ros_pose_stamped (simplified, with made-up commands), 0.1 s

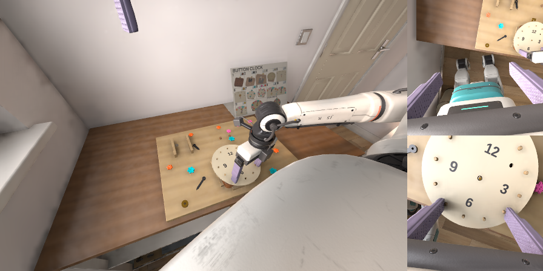R 260 -350 78, 1 0 -100, -5 -100 0, 115. L 340 -30 531, 0 0 -100, 0 -100 0, 128. Base. Camera 136 -49 542, 57 -43 -70, -60 -80 0
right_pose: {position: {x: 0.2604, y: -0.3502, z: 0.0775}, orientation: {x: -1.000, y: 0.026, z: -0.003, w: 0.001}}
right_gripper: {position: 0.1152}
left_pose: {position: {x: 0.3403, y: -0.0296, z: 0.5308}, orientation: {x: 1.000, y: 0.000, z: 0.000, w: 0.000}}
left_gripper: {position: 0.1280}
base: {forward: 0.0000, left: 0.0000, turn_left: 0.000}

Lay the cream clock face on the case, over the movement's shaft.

right_pose: {position: {x: 0.2603, y: -0.3503, z: 0.0725}, orientation: {x: -1.000, y: 0.026, z: -0.004, w: 0.001}}
right_gripper: {position: 0.1060}
base: {forward: -0.0002, left: 0.0000, turn_left: 0.000}
